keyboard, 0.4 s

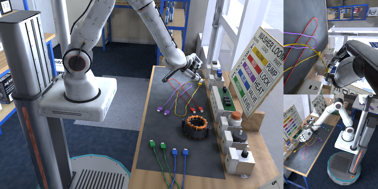R 335 587 1146, 77 64 8, -6 -5 100, 4, tips 21 49 176, 23 84 178, 10 64 89, -15 61 79, -31 59 72. Base. Camera 1555, 1 52 85, 100 -3 0

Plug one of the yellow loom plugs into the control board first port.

> d13 f27 s30 e8 x4
